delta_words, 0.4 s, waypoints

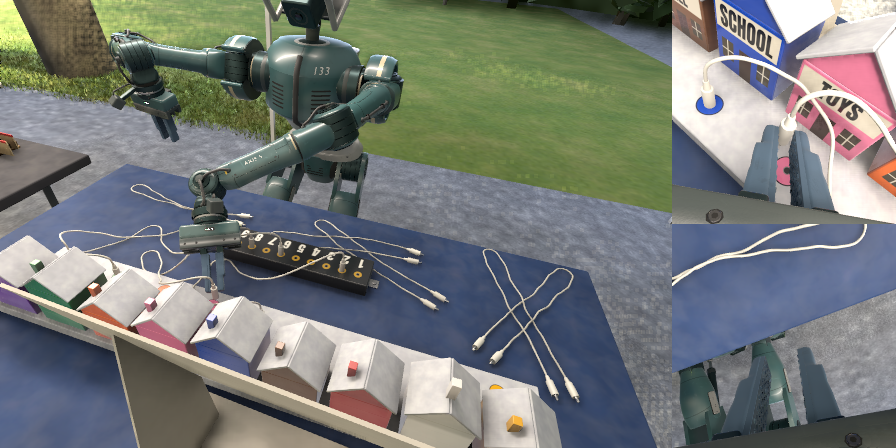R -421 423 890, 8 98 17, -90 -1 44, 24. L -197 520 454, 20 56 -81, -97 0 -25, 11. Base. Camera 597, 4 62 79, 100 -7 0

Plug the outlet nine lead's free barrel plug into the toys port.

R right 0 L left 14 down 14 away 5 close 10 B500500500
